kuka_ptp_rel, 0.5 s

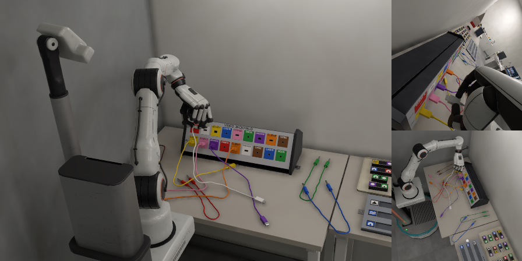R joints -17 34 76 -69 119 66, 609 56 163, -28 3 -96, -4 -100 -2, 5, tips 25 49 154, 26 86 156, 9 64 88, -14 62 79, -31 60 72. Torso joints 442. Base. Camera -1021 -693 1178, 79 36 -50, 38 -92 -7

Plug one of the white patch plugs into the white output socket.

PTP_REL {A1 0.94, A2 0.09, A3 0.71, A4 0.63, A5 -1.70, A6 0.28}
GRIP(0.0)
SET_thumb({thumb_x -0.1, thumb_y -9.8, thumb_z 5.0})
SET_index({index_x -1.5, index_y 7.1, index_z 4.1})
